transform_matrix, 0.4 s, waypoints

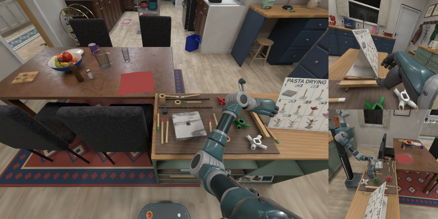R 557 -518 165, 32 -54 -78, -36 -83 43, 42, tips 15 18 124, 21 75 126, 4 76 125, -12 76 122, -28 78 109. Base. Head 0 50. Camera 131 -3 668, 64 0 -77, 0 -100 0
matrix: 0.876 -0.363 0.318 0.557 -0.145 -0.826 -0.545 -0.518 0.460 0.431 -0.776 0.165; gripper: 0.042; thumb: 0.015 0.018 0.124; index: 0.021 0.075 0.126; middle: 0.004 0.076 0.125; ring: -0.012 0.076 0.122; little: -0.028 0.078 0.109
base: 0.000 0.000 0.000
head: -0.001 0.873

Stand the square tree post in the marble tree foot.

matrix: 0.991 -0.103 0.089 0.577 -0.092 -0.988 -0.125 -0.566 0.101 0.116 -0.988 0.112; thumb: 0.015 0.018 0.125; middle: 0.004 0.076 0.126; ring: -0.012 0.075 0.122
head: -0.003 0.872
